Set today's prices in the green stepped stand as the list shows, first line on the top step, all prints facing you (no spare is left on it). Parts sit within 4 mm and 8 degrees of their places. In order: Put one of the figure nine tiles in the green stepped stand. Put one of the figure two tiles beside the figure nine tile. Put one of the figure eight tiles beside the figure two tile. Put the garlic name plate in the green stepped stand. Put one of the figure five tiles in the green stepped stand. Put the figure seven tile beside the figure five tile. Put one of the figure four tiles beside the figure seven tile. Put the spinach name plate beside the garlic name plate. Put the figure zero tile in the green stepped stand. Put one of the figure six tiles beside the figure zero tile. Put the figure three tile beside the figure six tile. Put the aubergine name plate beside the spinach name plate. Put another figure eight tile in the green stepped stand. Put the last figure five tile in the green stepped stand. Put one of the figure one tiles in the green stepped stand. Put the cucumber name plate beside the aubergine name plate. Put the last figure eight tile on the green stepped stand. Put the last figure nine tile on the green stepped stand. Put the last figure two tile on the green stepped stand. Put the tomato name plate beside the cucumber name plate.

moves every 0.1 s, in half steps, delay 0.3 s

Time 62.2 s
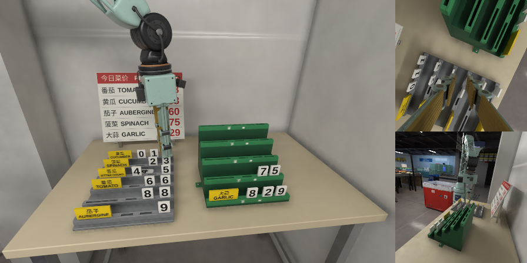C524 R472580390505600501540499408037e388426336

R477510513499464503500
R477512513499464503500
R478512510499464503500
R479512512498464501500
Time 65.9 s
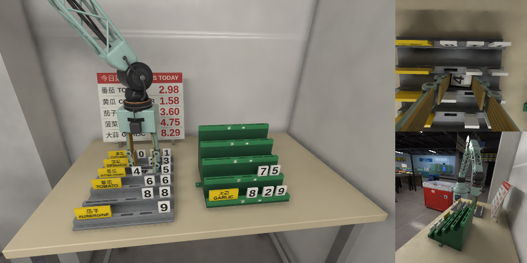C524 R450609401500600500600500500059e391435352

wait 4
R500500500500500500460
R500500500500500500460
R500500500500500500460
R500500500500500500460
R500500500500500500490
R500500500500500500490
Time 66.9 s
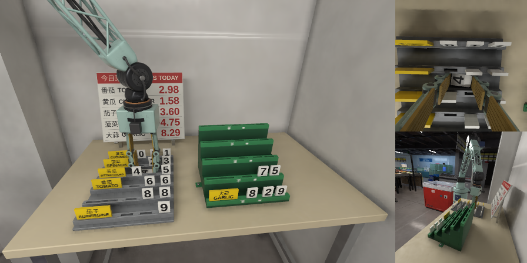C524 R450609401500600500600500500052e391435352

R500500500500500500490
R500498500
R499494498
R499486498
R500478500
R502464499500502500500
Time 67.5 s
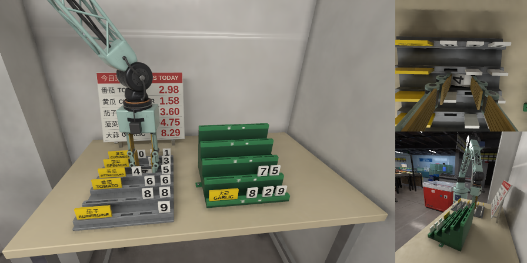C524 R450609401500600500600500500051e390435352

R501450497
R499444489500510500500
R497450479500520500500
R498464471499528503500
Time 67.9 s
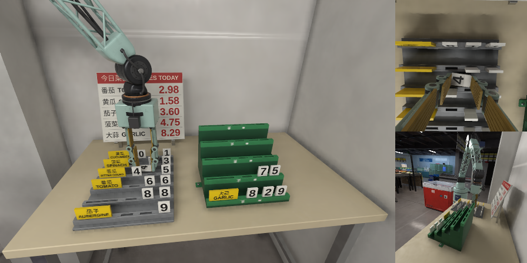C524 R451602401500600500600500499051e388433350

R497474470499534503500
R500486470498536501500
R499492469498536501500
R499498469498536501500
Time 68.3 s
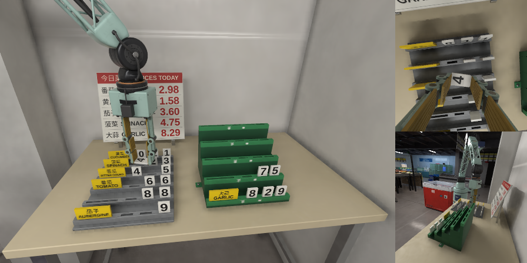C524 R450592396500600501598500482051e383426344

R498500471498536501500
R499500473500536500500
R498502471500536500500
R498502471498536501500
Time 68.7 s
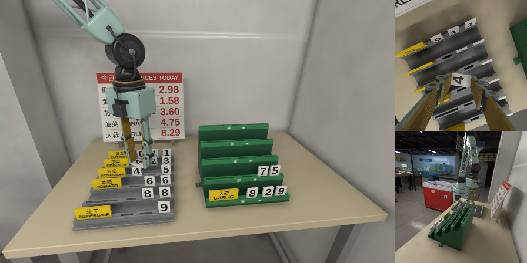C524 R450591389500600501589500455051e382423339

R499502473498536501500
R497504474498536501500
R496504472498536501500
R498504471497536499500
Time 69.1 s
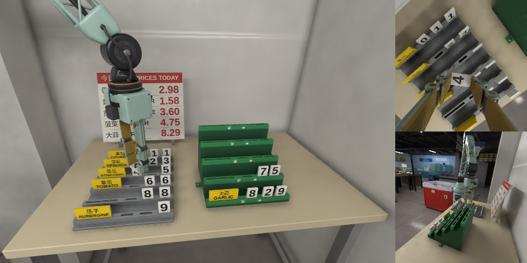C524 R449591383500600501573500432051e382422336

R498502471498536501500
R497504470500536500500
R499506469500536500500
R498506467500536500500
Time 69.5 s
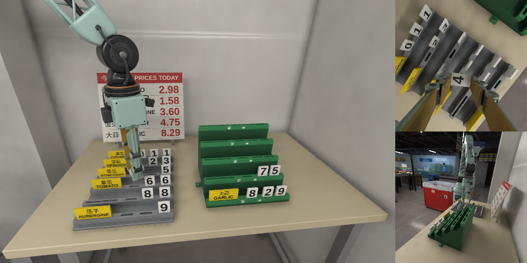C524 R449592377500600500551500414051e382421333

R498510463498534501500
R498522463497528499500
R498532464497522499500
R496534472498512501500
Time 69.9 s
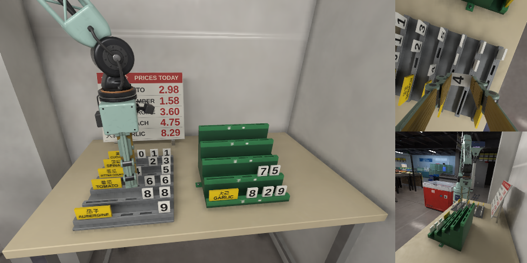C524 R448594370500600501525501403051e382420329

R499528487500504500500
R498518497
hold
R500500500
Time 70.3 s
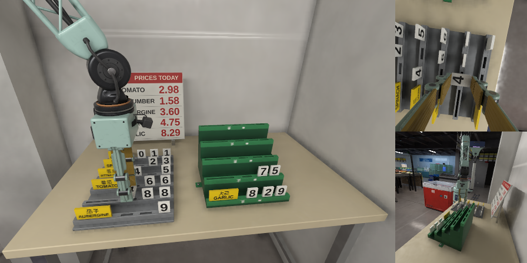C524 R448600363500600500512500401052e386421328

hold
hold
R501504502
R502508503
R502510503
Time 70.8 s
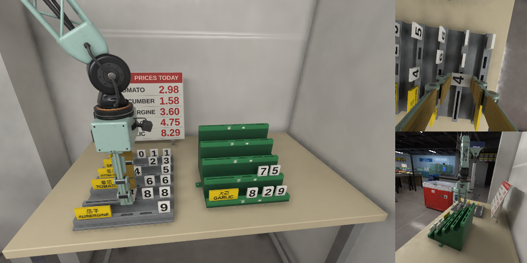C524 R448602363500600500512500401051e387422328

R501508502
R500508500502502499500
R500508500
R500506500
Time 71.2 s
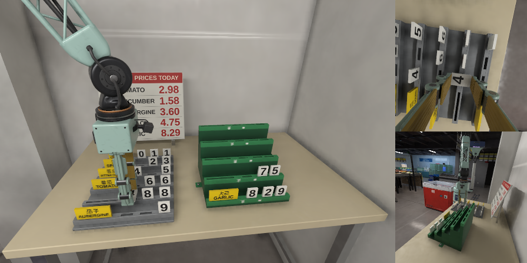C524 R448603363500600500512500401051e388423329

R500504500500500500510
R500502500500500500508
R500502500
hold
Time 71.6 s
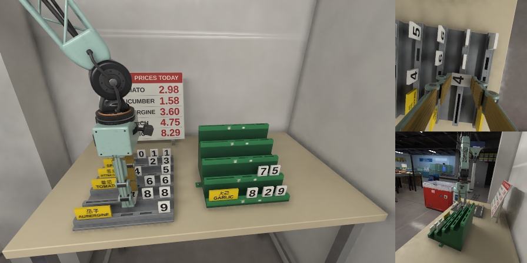C524 R448605364500600501511501401051e389424329

hold
hold
hold
hold
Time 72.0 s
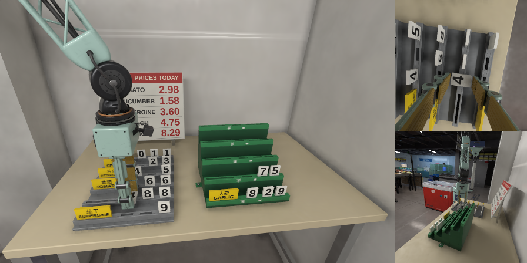C524 R448605363500600501511501401059e389424329

R500484500500500500480
R501470502498498501500
R501470502496490500500
R499482503493482499500
R498488501488476500500
R500490500485472502500
